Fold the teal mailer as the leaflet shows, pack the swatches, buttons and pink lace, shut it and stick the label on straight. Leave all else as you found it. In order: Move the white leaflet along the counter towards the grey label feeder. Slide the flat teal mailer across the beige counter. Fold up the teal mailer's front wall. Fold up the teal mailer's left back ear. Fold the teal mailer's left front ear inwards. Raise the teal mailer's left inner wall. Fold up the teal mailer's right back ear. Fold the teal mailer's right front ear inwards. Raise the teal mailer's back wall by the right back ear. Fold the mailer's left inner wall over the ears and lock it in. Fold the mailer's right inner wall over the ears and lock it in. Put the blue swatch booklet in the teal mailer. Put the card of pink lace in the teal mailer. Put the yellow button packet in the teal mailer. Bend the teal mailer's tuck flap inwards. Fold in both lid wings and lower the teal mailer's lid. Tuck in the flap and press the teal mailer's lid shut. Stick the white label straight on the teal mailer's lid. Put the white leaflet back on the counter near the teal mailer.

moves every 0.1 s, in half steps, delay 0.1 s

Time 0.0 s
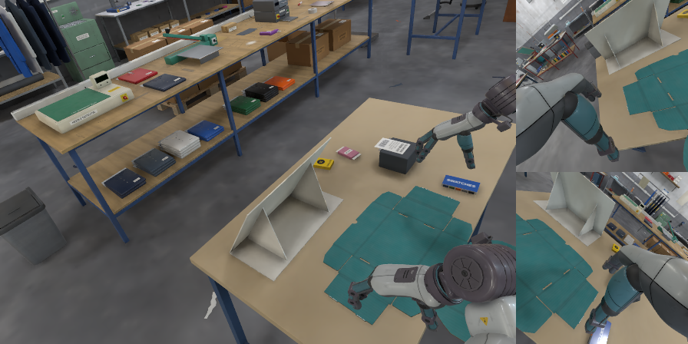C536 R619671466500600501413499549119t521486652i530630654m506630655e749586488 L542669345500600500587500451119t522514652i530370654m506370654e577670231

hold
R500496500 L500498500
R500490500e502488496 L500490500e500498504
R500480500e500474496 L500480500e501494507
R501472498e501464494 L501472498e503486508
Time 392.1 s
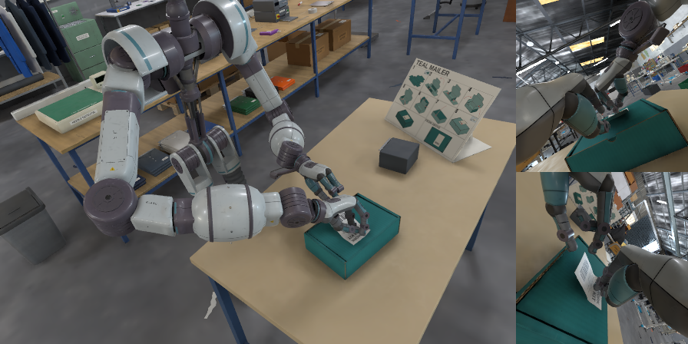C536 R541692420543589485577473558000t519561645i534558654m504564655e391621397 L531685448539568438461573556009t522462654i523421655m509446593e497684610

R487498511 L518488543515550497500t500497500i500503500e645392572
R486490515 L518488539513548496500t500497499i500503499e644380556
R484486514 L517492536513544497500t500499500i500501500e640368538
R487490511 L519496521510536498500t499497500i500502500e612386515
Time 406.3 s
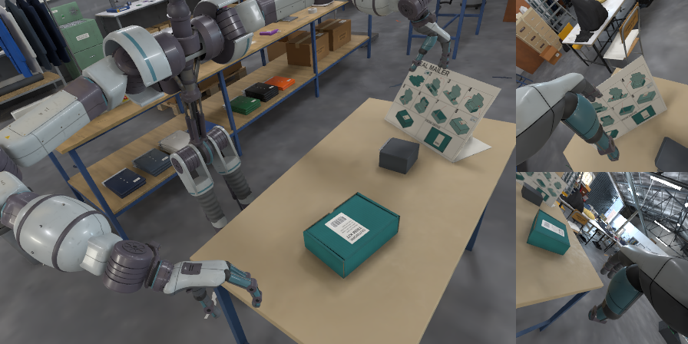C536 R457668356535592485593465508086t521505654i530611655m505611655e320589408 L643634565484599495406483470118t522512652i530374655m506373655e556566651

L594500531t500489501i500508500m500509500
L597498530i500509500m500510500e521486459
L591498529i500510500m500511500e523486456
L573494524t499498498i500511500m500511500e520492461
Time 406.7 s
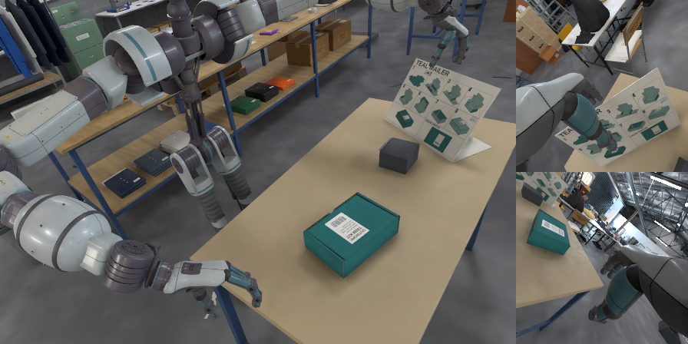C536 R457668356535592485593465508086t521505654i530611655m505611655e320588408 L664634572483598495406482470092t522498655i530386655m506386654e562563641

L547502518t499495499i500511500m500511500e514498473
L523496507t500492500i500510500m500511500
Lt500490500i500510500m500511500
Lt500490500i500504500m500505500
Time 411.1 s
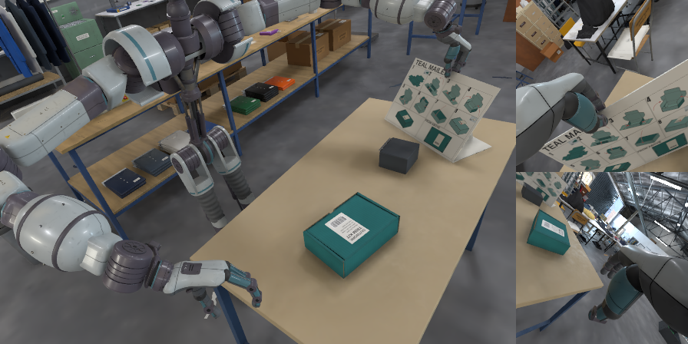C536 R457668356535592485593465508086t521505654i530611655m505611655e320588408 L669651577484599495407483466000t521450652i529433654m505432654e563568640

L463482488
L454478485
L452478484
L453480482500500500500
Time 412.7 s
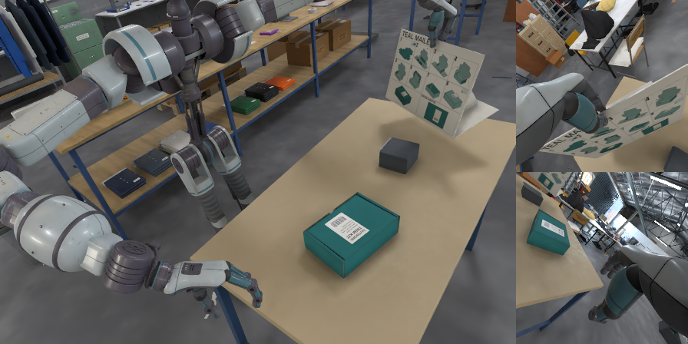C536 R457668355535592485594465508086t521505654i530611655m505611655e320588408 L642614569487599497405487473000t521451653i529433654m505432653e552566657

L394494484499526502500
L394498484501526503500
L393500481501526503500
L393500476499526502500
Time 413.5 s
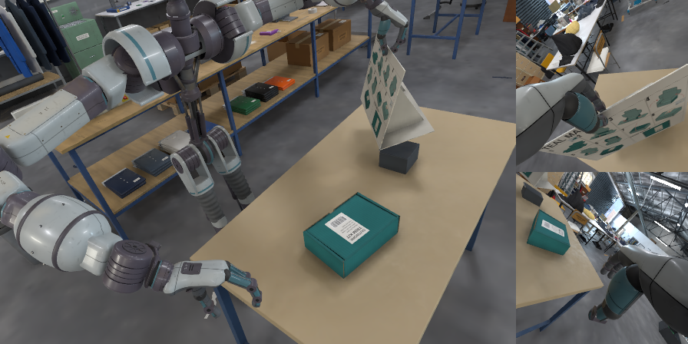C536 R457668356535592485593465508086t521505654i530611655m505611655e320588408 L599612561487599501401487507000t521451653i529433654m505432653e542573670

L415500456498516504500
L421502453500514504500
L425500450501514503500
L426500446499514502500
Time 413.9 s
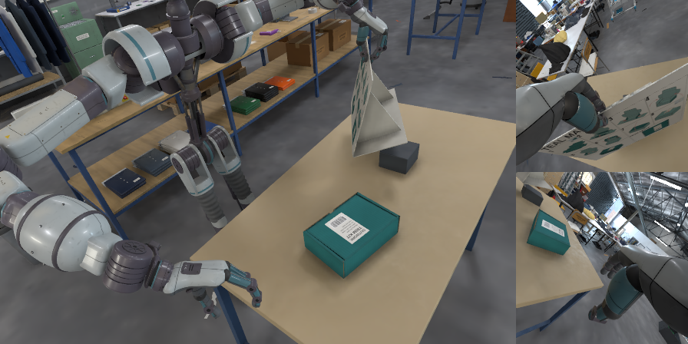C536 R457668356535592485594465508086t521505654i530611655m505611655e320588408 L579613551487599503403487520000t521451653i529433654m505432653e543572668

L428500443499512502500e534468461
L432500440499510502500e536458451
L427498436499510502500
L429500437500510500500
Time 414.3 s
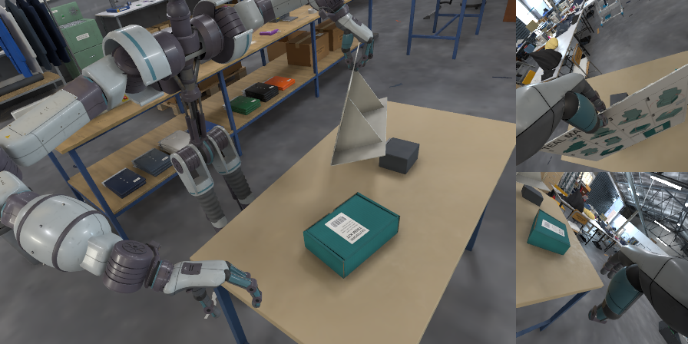C536 R457668356535592485594466508086t521505654i530611655m505611655e320588408 L562613538488599504405487530000t521451653i529433654m505432653e552563657

L435500438499510502500
L438500437501510503500
L441498436499510502500e536450417
L440500433500510500500e535450410
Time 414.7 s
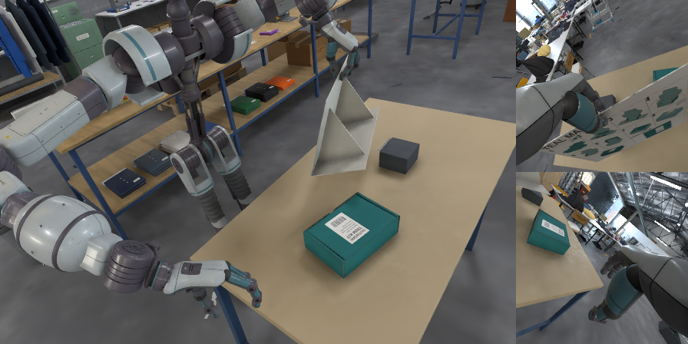C536 R457668356535592485594466508086t521505654i530611655m505611655e320588408 L548613524488599506408486537000t521451653i529433654m505432653e561553640

L445498436500508500500e531456413
L467498458499506502500e515472445
Le503494486
L501496503
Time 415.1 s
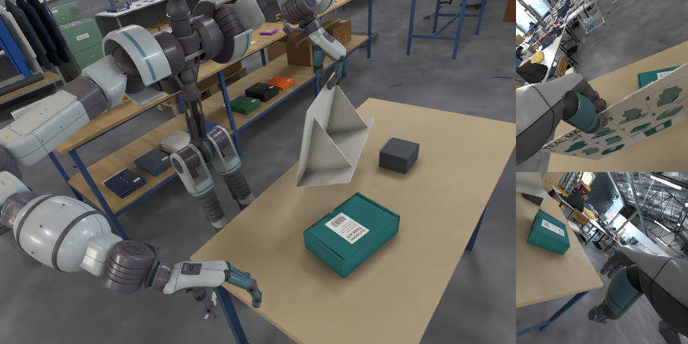C536 R457669355535592485594465508086t521505654i530611655m505611655e320588408 L538613512488599507410486542000t521451653i529433654m505432653e565547627

hold
hold
hold
L500500496
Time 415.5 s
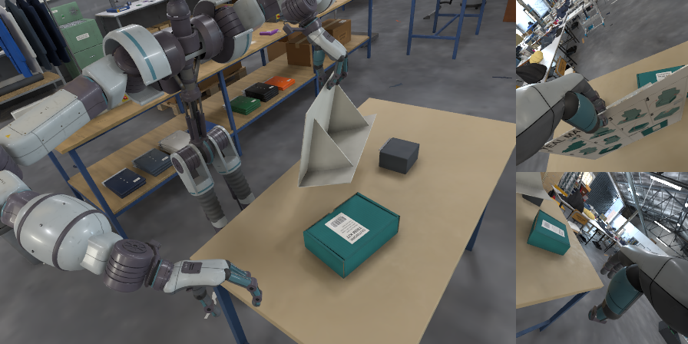C536 R457668356535592485594465508086t521505654i530611655m505611655e320588408 L539613513488599506410486542000t521451653i529433654m505432653e565547628

hold
hold
hold
hold
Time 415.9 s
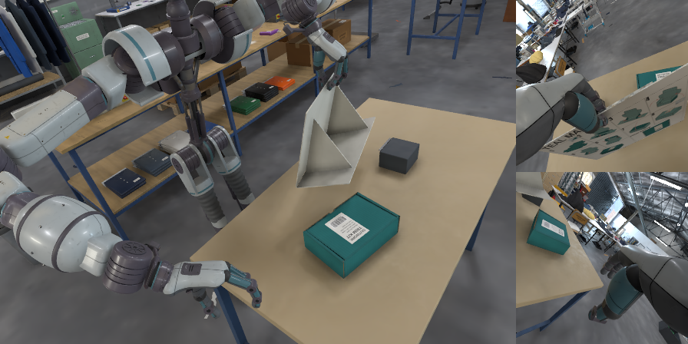C536 R457668355535592485593465508086t521505654i530611655m505611655e320588408 L539613513488599506410486542000t521451653i529433654m505432653e565547627

hold
L473498470500504500500
L444498442500508500500
L431500433500510500500e517458392
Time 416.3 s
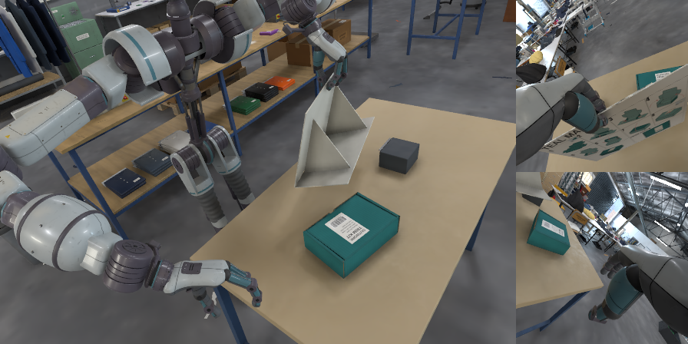C536 R457668356535592485594465508086t521505654i530611655m505611655e320588408 L537613511488599506411486543000t521451653i529433654m505432653e566546624

L427502436500510500500e512458394
L425500444500510500500e507464394
L425498450499510502500e500468394
L428500452499508502500e497472397
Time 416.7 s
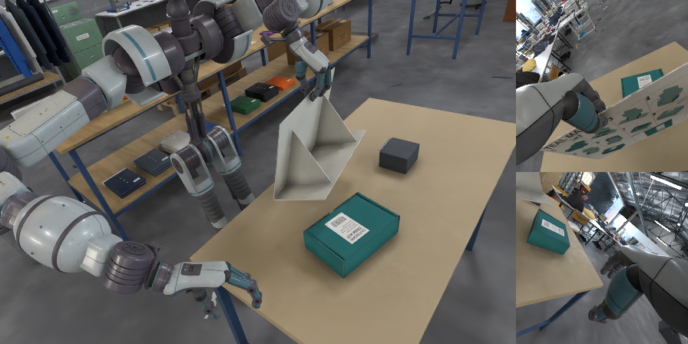C536 R457669355535592485594466508086t521505654i530611655m505611655e320588408 L519614495489599508414486550000t521451653i529433654m505432653e570536594

L430500448500508500500e495476396
L431500442500510500500e489478395
L433500438499510502500e483482397
L433498438499510502500e479484401
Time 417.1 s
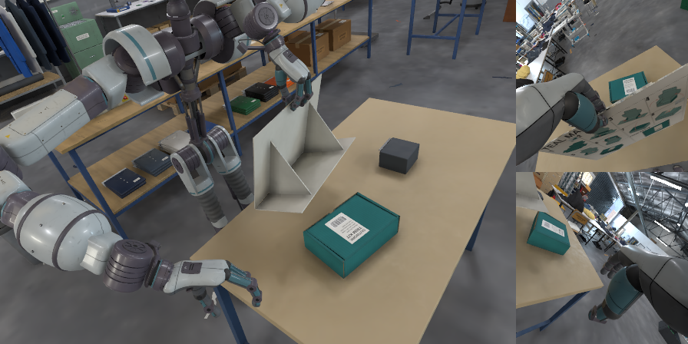C536 R457668356535592485594466508086t521505654i530611655m505611655e320588408 L505614485489599508418486555000t521451653i529433654m505432653e568532576

L434500441499510502500e473484403
L436498440497510501500
L439504444499508502500
L451512455500506500500
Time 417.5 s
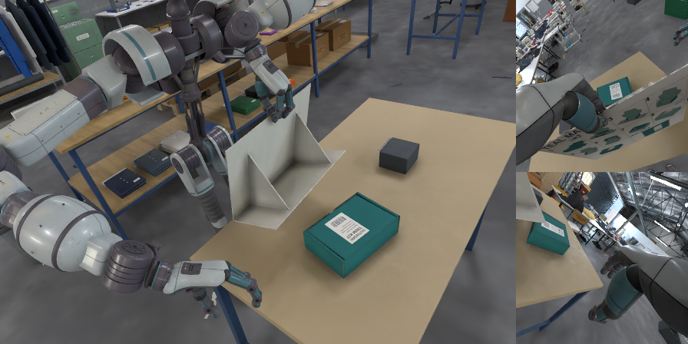C536 R457669356535592485594466508086t521505654i530611655m505611655e320588408 L489614470489599509423486562000t521451653i529433654m505432653e561528549

L468524470500506500500
L485534486
L497536496499500502500e502520483
L501538503e504520488
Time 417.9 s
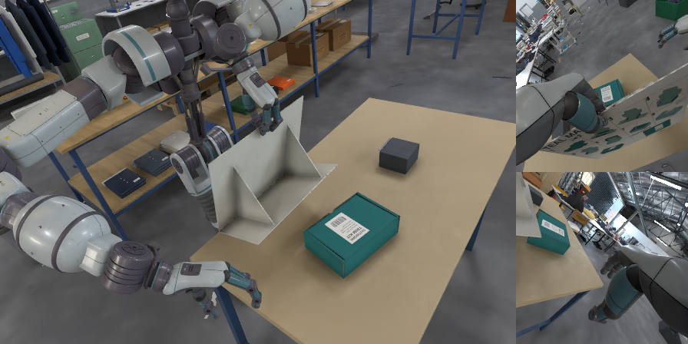C536 R457669355535592485594465508086t521505654i530611655m505611655e320588408 L483620464490599510425486564000t521451653i529433654m505432653e559532540

L501538503499500502500e505522491
L500538500501500503500e504522493
L499538497
L501540498
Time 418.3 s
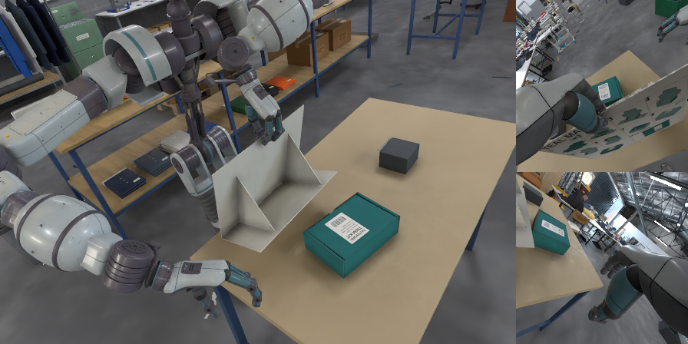C536 R457668356535592485594465508086t521505654i530611655m505611655e320588408 L483628465488599510425484564000t521451653i529433654m505432653e559536538

L502540501
L502538501
L500536500501500503500
L501538498e502524492
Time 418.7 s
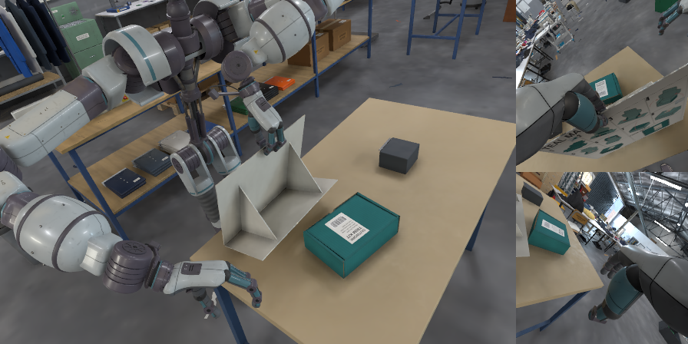C536 R457668355535592485594465508086t521505654i530611655m505611655e320588408 L483637464488599511425484564000t521451653i529433654m505432653e560542536

L507534495503500504500e503520495
L516524486504500505500e507518504
L526516480505500507500e509516514
L531512475505500507500
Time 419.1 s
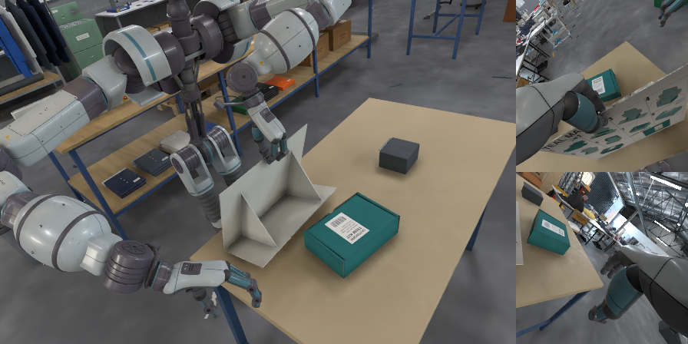C536 R457669356535592485594465508086t521505654i530611655m505611655e320588408 L485645462485598514425479563000t521451653i529433654m505432653e562548536

L531514475505500507500
L528514476505500507500
L527516478505500507500
L524516479504500506500
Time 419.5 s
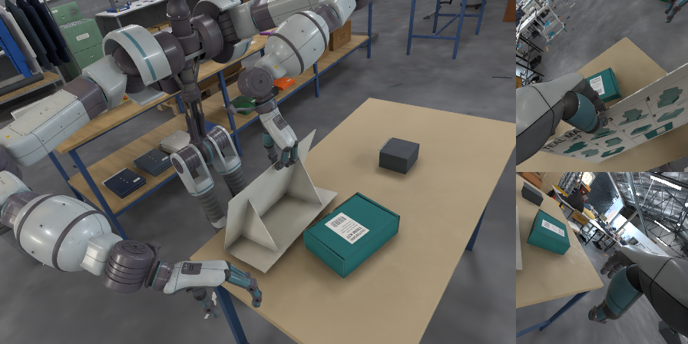C536 R457668356535592485594465508086t521505654i530611655m505611655e320588408 L491647458480596518426473562000t521451653i529433654m505432653e563550538

L524516479504500505500
L524514479504500505500e502508501
L521512481504500505500e502506501
L514506489e502504501
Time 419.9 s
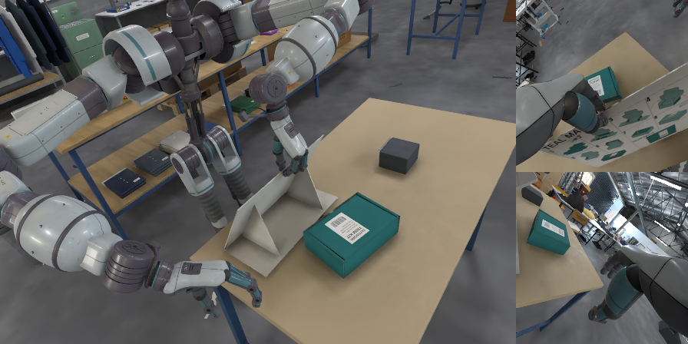C536 R457668355535592485594465508086t521505654i530611655m505611655e320588408 L497651452475594522428467561000t521451653i529433654m505432653e564554539

Le502502501
hold
hold
L500504500t501483494i500510496m501505498
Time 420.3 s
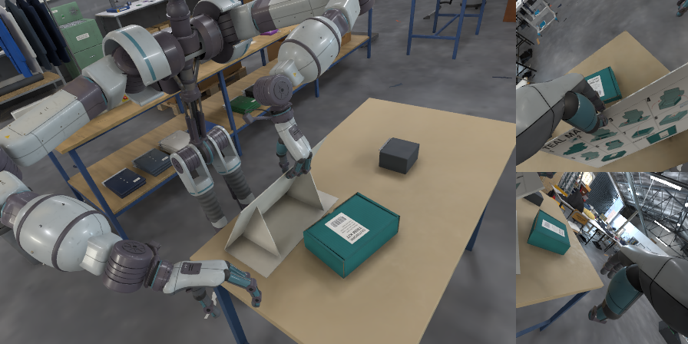C536 R457668356535592485593465508086t521505654i530611655m505611655e320588408 L498651452474594523428466561000t521451653i529434654m505432653e565554539

Lt500494498i500503499m500502499
Lt500501500i500499500m500499500
hold
Li500499500m500499500
Lt500499499i500498500m500498500
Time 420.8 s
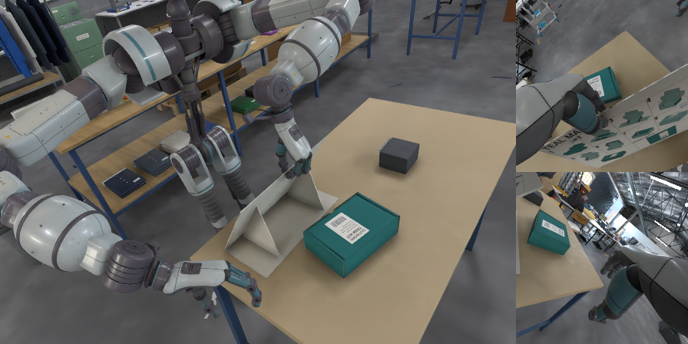C536 R457668356535592485594465508086t521505654i530611655m505611655e320588408 L498652452474594523428466561002t521454653i530433654m505432653e565554539

L502502501t500501499i500496500m500496500
Lt501506499i500493500m500493500
Lt501511500i500490501m500490501
Lt501511500i500491501
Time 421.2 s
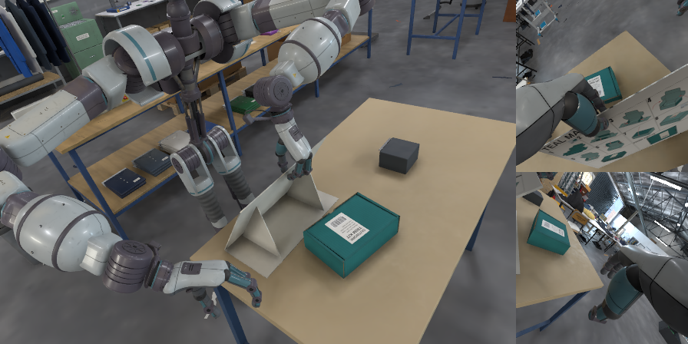C536 R457668356535592485593465508086t521505654i530611655m505611655e320588408 L498652452474594523428466561011t521458652i530427654m505426653e565555539

Lt500506501
Lt500501500
hold
Lt500499500
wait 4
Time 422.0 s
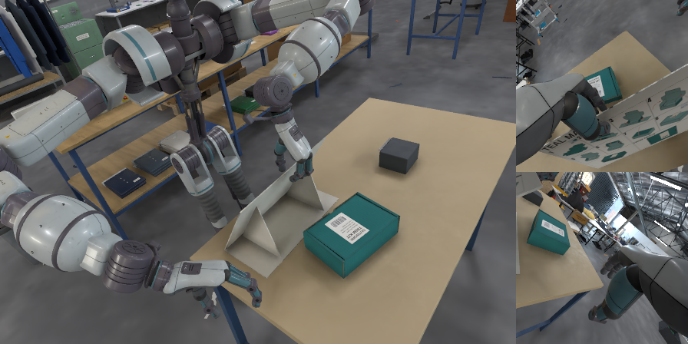C536 R457668356535592485593465508086t521505654i530611655m505611655e320588408 L498652452475594522428466561025t522465653i530420655m505420654e565555539

hold
L499500502
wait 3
L505474496498500499500t500502500i500497500m500497500
L511448492i500498500e498466513
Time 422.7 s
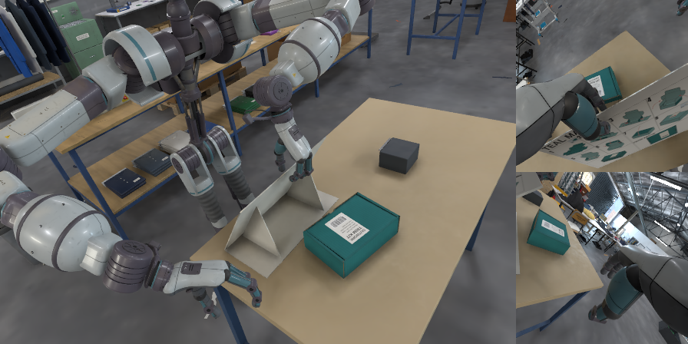C536 R457668356535592485593465508086t521505654i530611655m505611655e320588408 L498652452475594522428466561025t522465653i530420655m505420654e565555539

L515432497497500496500t500505500i500495500m500495500e498454521
L518428509496500495500t500501500i500498500m500499500e501456532
L527430534495500493500t500504500i500496500m500496500e511458557
L539436560495500493500t500501500i500499500m500499500e517460581
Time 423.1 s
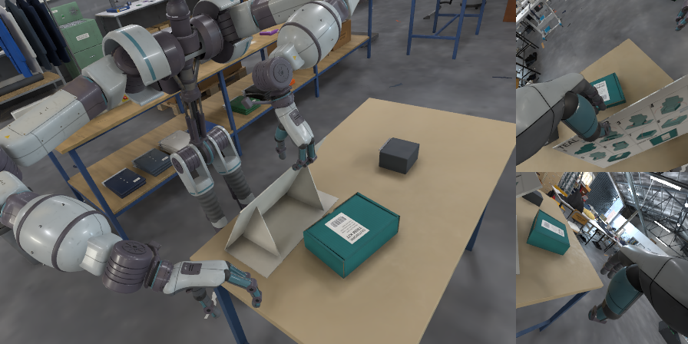C536 R457668355536592485593465508086t521505654i530611655m505611655e320588408 L501638452477595520427469562033t521469653i530415655m505415654e565546544

L543438574495500493500t500505500i500496500m500495500e519462599
L545442579495500493500t500501500i500499500m500499500e517470608
L543442578495500493500t500504500i500496500m500496500e512472612
L539448576495500493500t500501500i500499500m500499500e508480607
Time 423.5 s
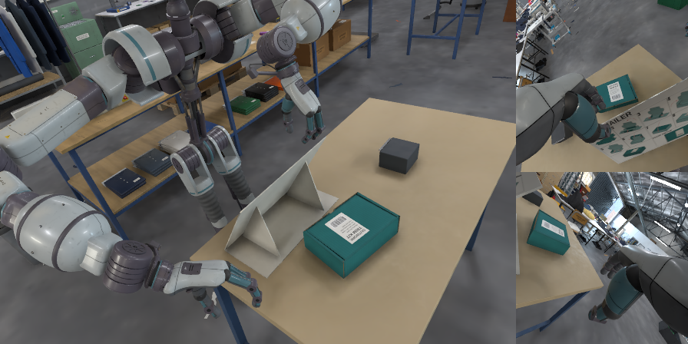C536 R457668355536592485593465508086t521505654i530611655m505611655e320588408 L510625466482597515426477563040t521472653i530412655m505412654e568538564

L532456559496500494500t500505500i500495500m500496500
L524468541498500495500t500507500i500493500m501493500
L514484521t500510500i500490500m501490500
Lt500511500i500490500m500489500
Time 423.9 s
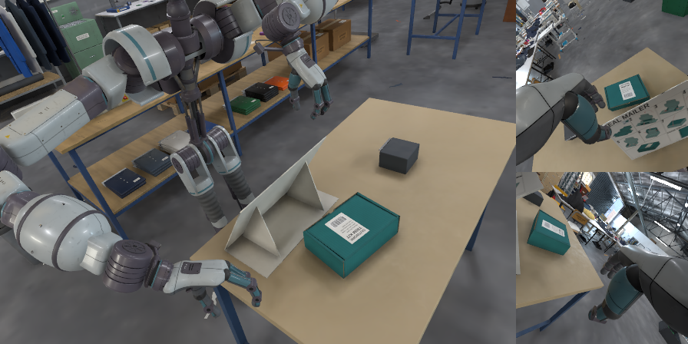C536 R457668356535592485593465508086t521505654i530611655m505611655e320588408 L517615480487599511425483564049t521476653i530407655m505408654e570535584

Lt500511500i500489500m500489500
Lt500511500i500489500m500489500
Lt500512500i500489500m500489500
Lt500512500i500489500m500489500
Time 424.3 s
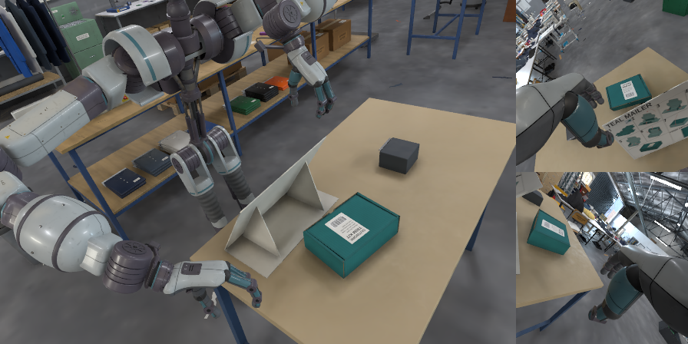C536 R457668355535592485594465508086t521505654i530611655m505611655e320588408 L518615480487599511425483564076t521489653i530394655m506393654e570535585

L499500502
hold
hold
hold
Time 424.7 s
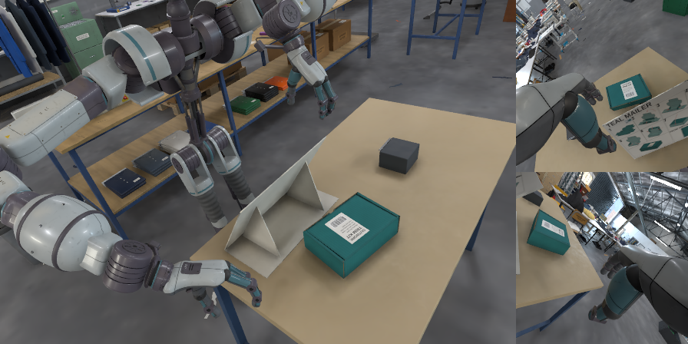C536 R457668356535592485593465508086t521505654i530611655m505611655e320588408 L518615481487599511425483564099t521501653i530383655m506383654e570535585

hold
hold
hold
hold
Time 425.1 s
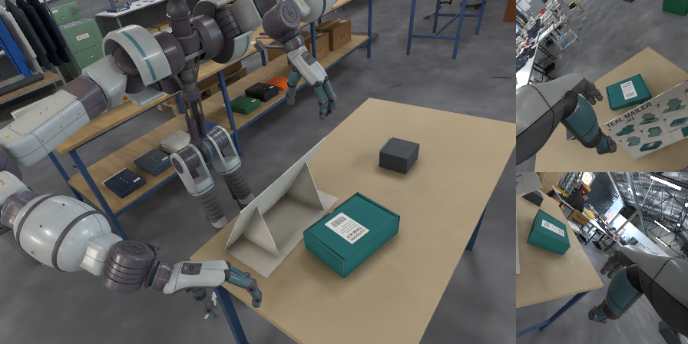C536 R457668356535592485593465508086t521505654i530611655m505611655e320588408 L518615481487599511425483564099t521502653i530383655m506383654e570535585

hold
hold
hold
hold
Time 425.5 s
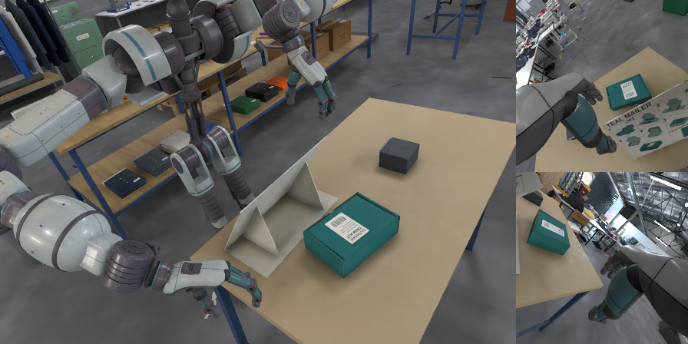C536 R457668356535592485593465508086t521505654i530611655m505611655e320588408 L518615481487599511425483564099t521502653i530383655m506383654e570535585

done
